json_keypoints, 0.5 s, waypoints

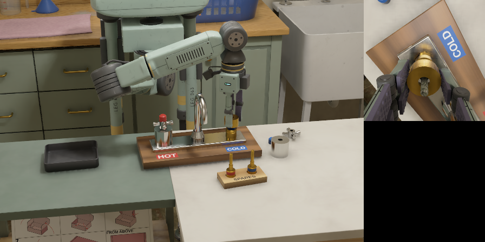R 567 194 97, 1 0 -100, 88 -48 1, 39. Camera 2087 -123 838, -89 10 -44, 12 99 -2
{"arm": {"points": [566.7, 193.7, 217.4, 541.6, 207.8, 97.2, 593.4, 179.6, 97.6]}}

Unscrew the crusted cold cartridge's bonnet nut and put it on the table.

{"arm": {"points": [550.1, 219.2, 282.6, 527.4, 232.0, 162.5, 574.2, 206.4, 162.8]}}
